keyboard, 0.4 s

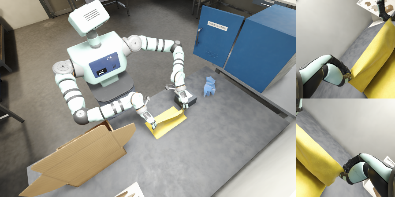R -30 807 406, 17 98 -14, 55 -21 -81, 0, tips 14 36 102, 18 47 104, 4 45 104. L 165 807 526, 4 98 -22, -36 22 91, 0, tips 12 -35 103, 17 -45 104, 4 -46 104. Base. Camera 925, -6 79 61, 100 7 0

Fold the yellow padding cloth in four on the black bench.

R> d19 r14 s31 i1 j1 L> d20 r13 s33 e1
